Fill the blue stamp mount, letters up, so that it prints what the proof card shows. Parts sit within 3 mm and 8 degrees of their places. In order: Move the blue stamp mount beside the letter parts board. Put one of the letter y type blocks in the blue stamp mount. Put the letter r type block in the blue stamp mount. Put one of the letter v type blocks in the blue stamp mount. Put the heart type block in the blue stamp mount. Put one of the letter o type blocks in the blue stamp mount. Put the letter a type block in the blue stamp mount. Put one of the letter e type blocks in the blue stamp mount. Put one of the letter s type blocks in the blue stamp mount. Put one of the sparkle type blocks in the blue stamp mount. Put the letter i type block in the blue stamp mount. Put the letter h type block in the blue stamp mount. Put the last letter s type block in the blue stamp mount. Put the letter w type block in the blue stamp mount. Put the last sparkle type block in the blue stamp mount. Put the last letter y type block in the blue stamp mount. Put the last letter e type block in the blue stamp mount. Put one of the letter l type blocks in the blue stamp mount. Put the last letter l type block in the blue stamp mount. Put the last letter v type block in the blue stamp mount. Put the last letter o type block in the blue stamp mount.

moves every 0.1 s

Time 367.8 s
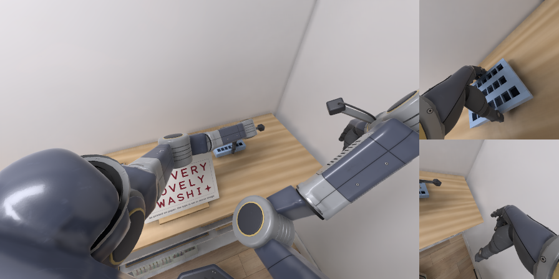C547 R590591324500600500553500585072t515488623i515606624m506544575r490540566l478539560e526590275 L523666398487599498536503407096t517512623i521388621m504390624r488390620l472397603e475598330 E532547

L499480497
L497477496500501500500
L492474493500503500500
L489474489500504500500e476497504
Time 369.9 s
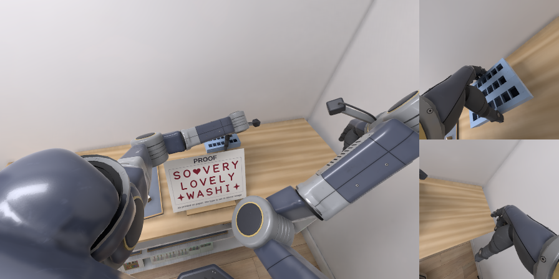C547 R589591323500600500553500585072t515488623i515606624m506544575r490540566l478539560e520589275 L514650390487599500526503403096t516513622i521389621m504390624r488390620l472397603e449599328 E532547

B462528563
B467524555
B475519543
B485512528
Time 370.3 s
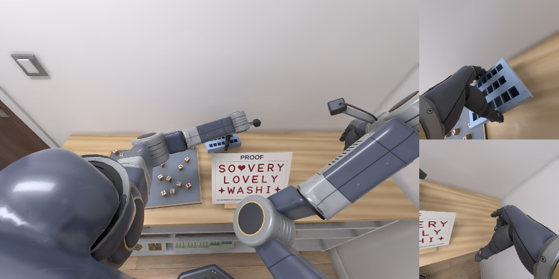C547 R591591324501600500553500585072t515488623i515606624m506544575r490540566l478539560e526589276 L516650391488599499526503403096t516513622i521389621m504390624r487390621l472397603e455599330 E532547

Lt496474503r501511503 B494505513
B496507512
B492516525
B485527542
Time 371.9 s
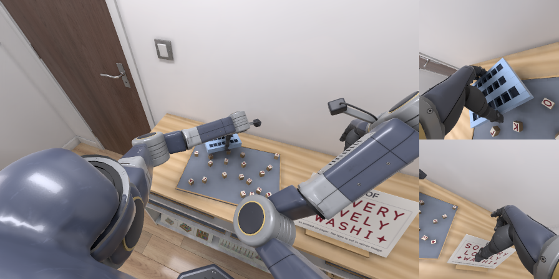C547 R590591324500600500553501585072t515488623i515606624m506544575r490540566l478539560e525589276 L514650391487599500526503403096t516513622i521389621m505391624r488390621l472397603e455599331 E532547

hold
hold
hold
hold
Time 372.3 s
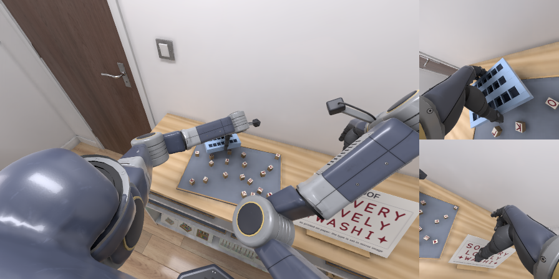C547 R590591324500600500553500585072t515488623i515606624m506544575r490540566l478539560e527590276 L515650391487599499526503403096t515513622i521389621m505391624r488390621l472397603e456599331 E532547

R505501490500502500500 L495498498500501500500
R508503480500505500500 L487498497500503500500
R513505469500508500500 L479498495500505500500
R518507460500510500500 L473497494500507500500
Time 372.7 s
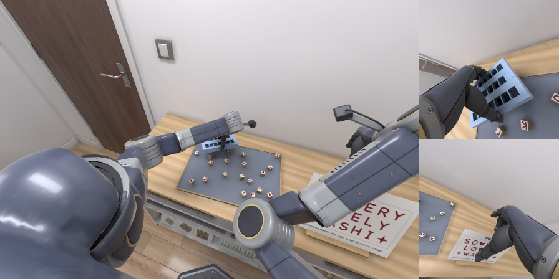C547 R592592318500600500557500582072t515488623i515606624m506544575r490540566l478539560e526592274 L511650390487599500523502403096t516513622i521389621m505391624r488390621l472397603e450600329 E532547

R523509454500511500500 L467498494500509500500
R525510451500512500500e509509498 L464499494500510500500t495475503m500517502e460504483
R525510450500513500500e510508499 L462499493500510500500e459502480
R524510450500513500500e513508499 L460499493500510500500e461501477
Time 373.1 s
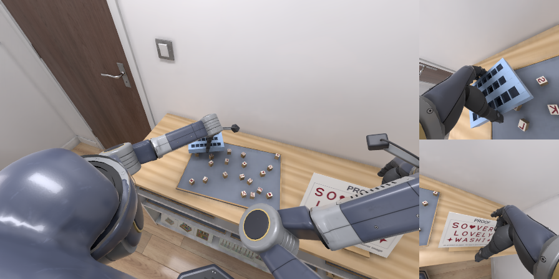C547 R603597296500600500573500569072t515488623i515606624m506544575r490540566l478539560e530597273 L494651388488599502507502400096t515513622i521389621m504391624r488390621l472397603e433602321 E532547

R525510450500513500500e516508500 L460499493500510501500e463500475
R525510451500513500500e519506501 L461498493500510501500e465498474
R525511451499512500500e521505502 L461499493500510500500e466496473
R524510451499512500500 L460499493500510500500e468493472
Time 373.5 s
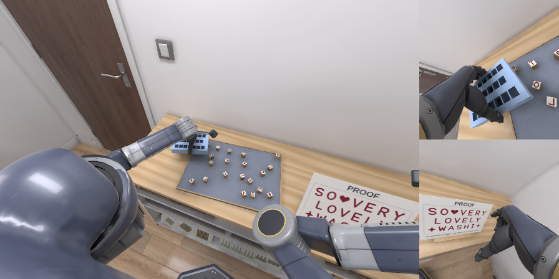C547 R614601276500600500584500554072t515488623i515606624m506544575r490540566l478539560e539599274 L476651386488599504492503400096t515514622i521389621m504391624r488391621l472397603e417602310 E532547

R524510451500513500500 L460498493500510500500e471491472
R524510451500513500500 L461498493500510500500e473489473
R524510450500513500500 L461499493500510500500e475486474
R524510451500512500500 L461499494500510500500e477484476
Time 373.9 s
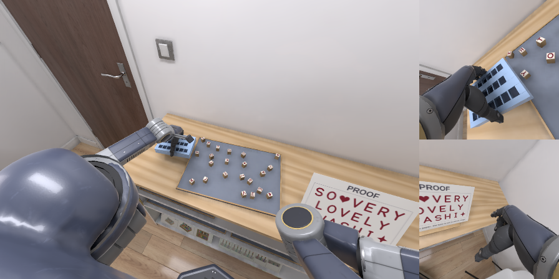C547 R624606255500600500593500536072t515488623i515606624m506544575r490540566l478539560e552600275 L459652383488599505476503403096t515514622i521389621m504391624r488391621l472397603e405598297 E532547

R524510454500512500500 L462504494500510500500e481485478
R521509458500511500500 L466510494500509500500e486488482
R516506468500508499500 L478518496500506501500e494496490
R511504478499506499500 L490523498e501504497
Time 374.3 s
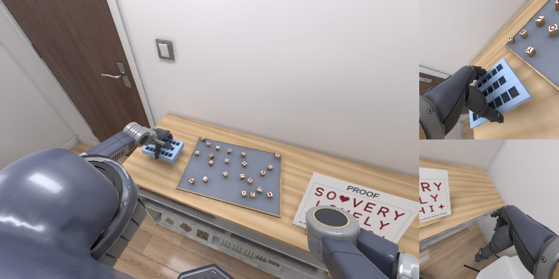C547 R633609238500600501598500521072t515488623i515606624m506544575r490540566l478539560e565600274 L445657382489599507464503407096t515514622i521389621m504391624r488390621l472397603e399593289 E532547

R506502489499503500500 L498520498500501500500
R502501496 L500514499
L501508499
L501503498t497475503m500518502r501512503
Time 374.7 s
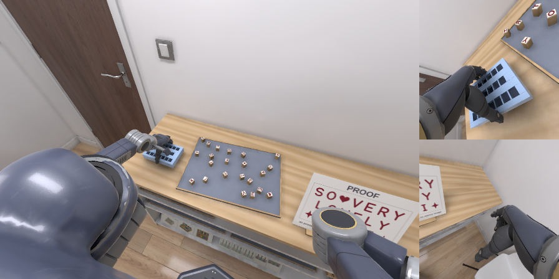C547 R635610235500600500598500519072t515488623i515606624m506544575r490540566l478539560e567600273 L444665382489599507463502407096t515514622i521389621m504391624r488390621l472397603e400596289 E532547

R500500498 L500499498
hold
hold
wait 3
R501500497
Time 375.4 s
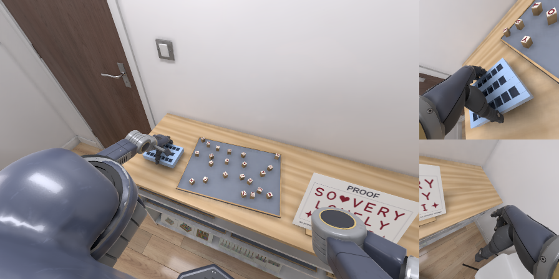C547 R634610235500600500598500519072t515488623i515606624m506544575r490540566l478539560e567600273 L444665382489599507463502407096t516514622i521389621m504391624r488391621l472397603e400596289 E532547

hold
hold
R500500498
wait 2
L501500499
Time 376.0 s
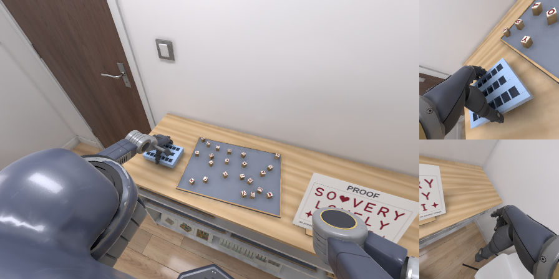C547 R634610235500600500598500519072t515488623i515606624m506544575r490540566l478539560e567600273 L444665382489599507463502407096t516514622i521389621m504391624r488391621l472397603e400596289 E532547

L501502499
L500504498t495475503m501518502
L500505498
L500504499
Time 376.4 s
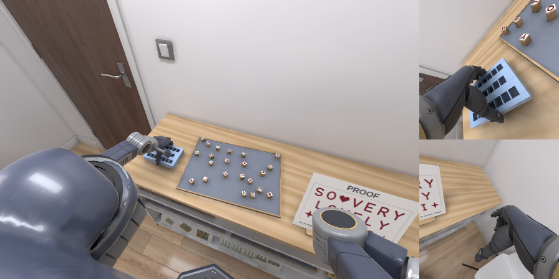C547 R634610235500600500598500519072t515488623i515606624m506544575r490540566l478539560e567600273 L444668382489599507463502407096t516514622i521389621m504391625r488391621l472397603e401597289 E532547

L501502499
hold
L500499498
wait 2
L500500499t497487502i500509503m500509501r500506502
Lt499500500i500500501m500500501r500500501
Lt500502500i500499499m500499499r500499499l500498499
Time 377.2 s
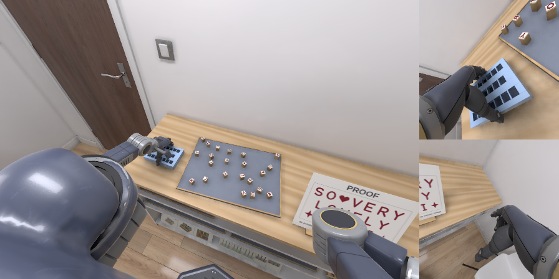C547 R634610235500600500598500519072t515488623i515606624m506544575r490540566l478539560e567600273 L444669382489599507463502407096t516514622i521387621m504389624r488389621l472397603e401598289 E532547

L500500499t500503499i500499498m500498498r500498498l500497498
Lt500502499i500498497m500497497r500497497l500496497
Lt500504498i500492494m500493495r500493495l500491494
Lt500510493i500491494m500492495r500493495l500490493
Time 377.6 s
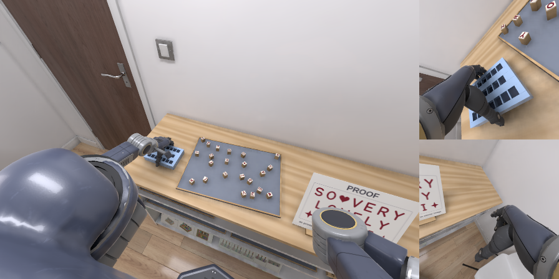C547 R634610235500600500598500519072t515488623i515606624m506544575r490540566l478539560e567600273 L444669382489599507463502407096t516519620i521384617m504386621r488386617l472391599e401598289 E532547

Lt499506495i500495497m500497497r500496498l500494495
Lt499502498i500501501l500499499
Lt500498501i500505504m500501501
Lr500501500
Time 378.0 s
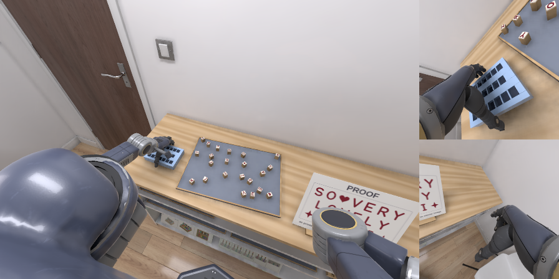C547 R634610235500600500598500519072t515488623i515606624m506544575r490540566l478539560e567600273 L444669382489599507463502407096t515525616i521381616m504382618r488381615l472386595e401598289 E532547

hold
Lt500499500l500499500
hold
hold
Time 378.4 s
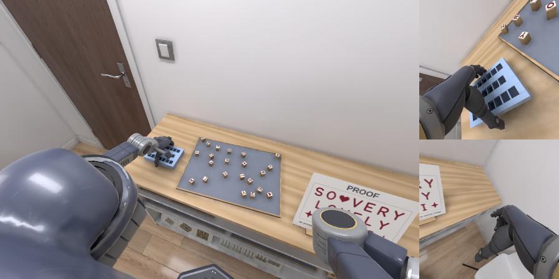C547 R634610235500600500598500519072t515488623i515606624m506544575r490540566l478539560e567600273 L444669382489599507463502407096t515523617i521383618m504382619r488382615l472386595e401598289 E532547

L500492499
L500484499500500499500
L500476499498500497500
L499472499496500494500
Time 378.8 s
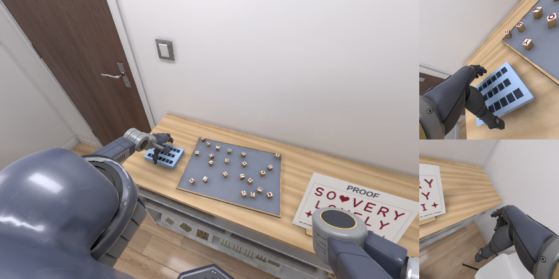C547 R634610235500600500598500519072t515488623i515606624m506544575r490540566l478539560e567600273 L444663382491599506463502407096t515523617i521383618m504382619r488382615l472387596e400595289 E532547

L500474500496500493500
L500481500496500494500e494484505
L500490499497500496500
hold
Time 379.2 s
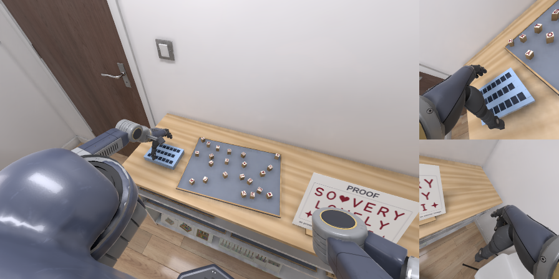C547 R634610235500600500598500519072t515488623i515606624m506544575r490540566l478539560e567600273 L444655382500600500463500407096t515523617i521383618m504382619r488382615l472387596e397589291 E532547

hold
hold
Lt500499501i499502501m500508501r500501501
Lt500496503i497505503m500536499r499519503l500506504
Lt502492505i495508505m501563479r500558493l503539511
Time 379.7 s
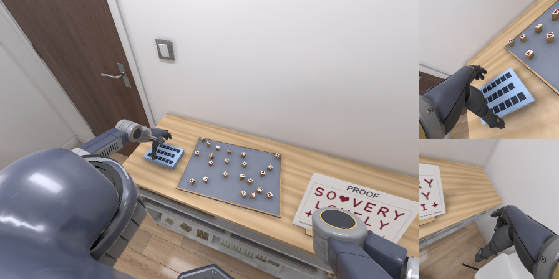C547 R634610235500600500598500519072t515488623i515606624m506544575r490540566l478539560e567600273 L444655382500600500464500407096t515521619i519386620m505408620r487396618l472392600e397589291 E532547

Lt501491505i495509505m502559459r502572463l506567491
Lt499493503i497507503m500533463r503549452l506562462
Lr502518462l504530457
Lm501502493l501506475
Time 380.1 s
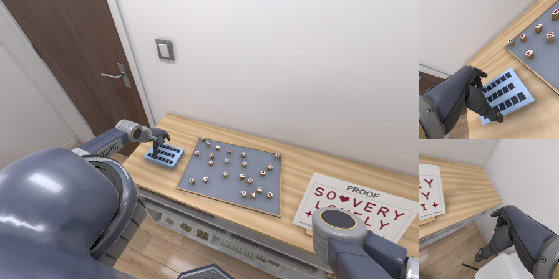C547 R634610235500600500598500519072t515488623i515606624m506544575r490540566l478539560e567600273 L444655382500600500464500407072t515512623i515394624m506455579r490459570l478461567e397589291 E532547

Lm501501495
Lr500500498
Ll501500498
Lr500500499
Ll501500498
Ll500500498
hold
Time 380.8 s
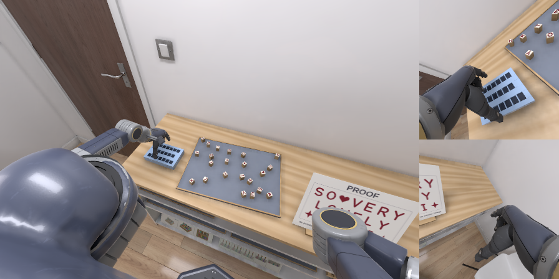C547 R634610235500600500598500519072t515488623i515606624m506544575r490540566l478539560e567600273 L444655382500600500464500407072t515512623i515394624m507456575r490460566l479462560e397589291 E532547

hold
Ll500499499
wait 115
L504499499500496500500t501494502i500506502
L508499499500490500500t501483502i500516502
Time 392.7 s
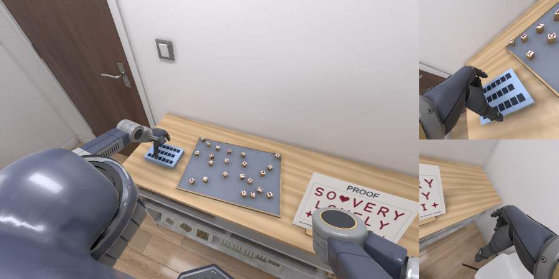C547 R634610235500600500598500519072t515488623i515606624m506544575r490540566l478539560e567600273 L445655382500600500468500405067t515509624i515398625m507456575r490460566l479461559e397589291 E532547

L513499498500483500500t500483501i500516501
L517499499500478500500i500511500
L520499499501474500500t500490500i500510500
L521499500501471500500t500486500i500511500
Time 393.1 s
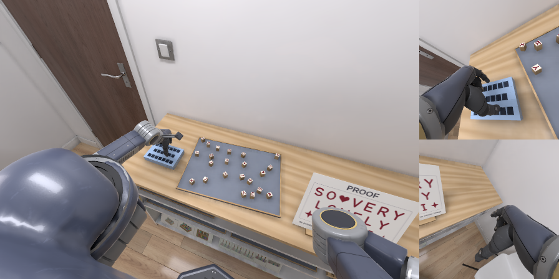C547 R634610235500600500598500519072t515488623i515606624m506544575r490540566l478539560e567600273 L453655382500600500502500400039t515491625i515417626m507456575r490460566l479461559e403598293 E532547

L522499500501470500500t500487500i500510500e527524520
L522499499500470501500t500490500i500511500e529518525
L522499499500470501500t500491500i500511500e532515528
L522500499500470500500t500493500i500506500e534512529
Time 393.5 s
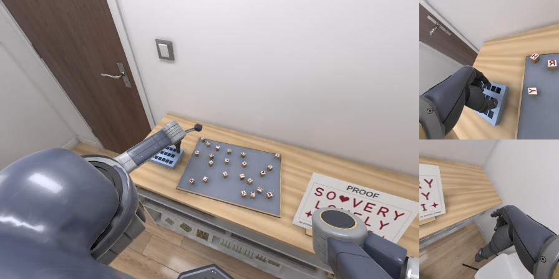C547 R634610235500600500598500519072t515488623i515606624m506544575r490540566l478539560e567600273 L461655382500600500540500408021t515478625i515429626m507456575r490460566l479461559e415607302 E532547

L522500499500470500500t500497500i500504500e535509530
L522500499500470500500t500498499i500505499m500500499e537505530
L522499499500470500500t501490498i501512497m500500497r500499498l500500499e539502528
L522499499500470500500t500499500i499500500m499500500r500499500l500500501e540500526
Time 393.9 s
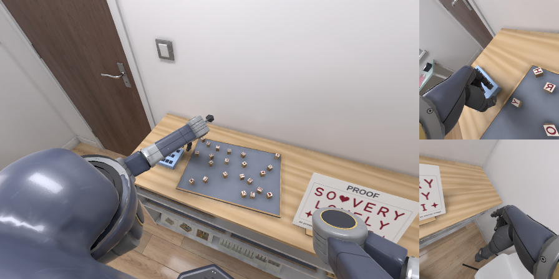C547 R634610235500600500598500519072t515488623i515606624m506544575r490540566l478539560e567600273 L472655382500600500580500440007t516470623i516439624m507456573r490460565l478461559e431609314 E532547

L522500498500471500500i499496501l500500501e541498524
L522500499500471500500r500500501e541496521
L520499500501473500500e539494518
L517501499500477500500e534493515
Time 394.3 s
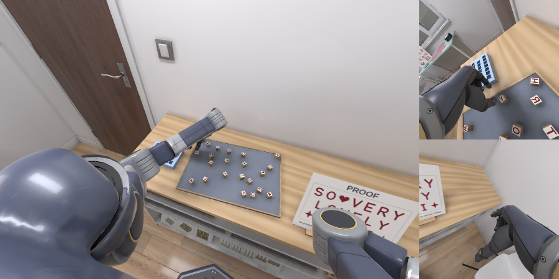C547 R634610235500600500598500519072t515488623i515606624m506544575r490540566l478539560e567600273 L481656382500600500598500478013t515473624i515434626m506456575r490459566l478461560e448608323 E532547

L512506498500483500500
L507510499500490500500
L503507499500496500500
L500502499
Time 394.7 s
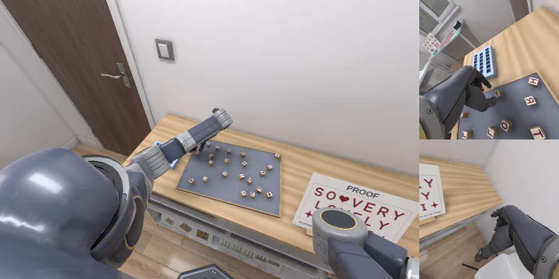C547 R634610234500600500598500519072t515488623i515606624m506544575r490540566l478539560e567600273 L484659382500600500600500491013t515473624i515434626m506456575r490459566l478461560e455607325 E532547

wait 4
L500499500
hold
hold
L499499499
hold
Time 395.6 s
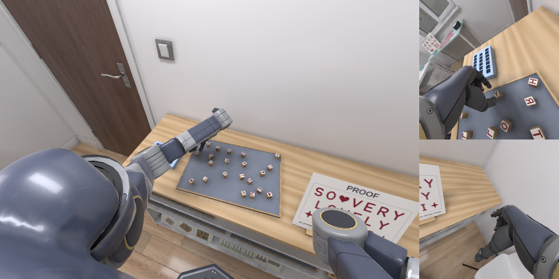C547 R634610234500600500598500519072t515488623i515606624m506544575r490540566l478539560e567600273 L483659382500600500600500491013t515473624i515434626m506456575r490459566l478461560e455607325 E532547

hold
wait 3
L502503500500499500500
L503507501500498500500
L502511501
